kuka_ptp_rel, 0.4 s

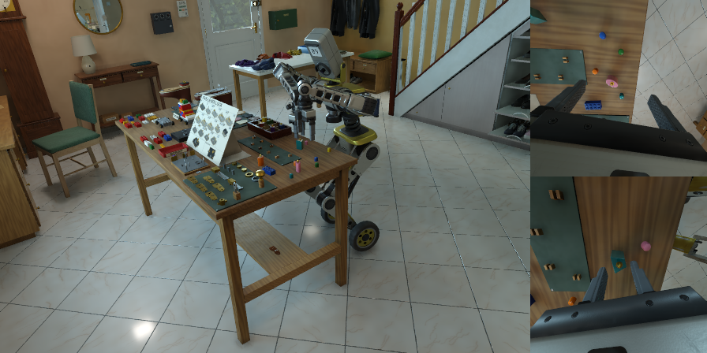R joints 123 -16 -106 78 -53 75 150, 333 155 881, 0 0 -100, -91 -41 0, 41. L joints 126 66 -104 88 -76 110 -157, 420 401 982, 0 0 -100, 0 100 0, 110. Torso joints 254. Base. Camera 1158 1874 1609, -30 -84 -45, -92 37 -8

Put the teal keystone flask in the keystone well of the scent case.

R: PTP_REL {A1 -2.67, A2 -0.73, A3 -2.74, A4 1.48, A5 -1.81, A6 -4.08, A7 1.45}
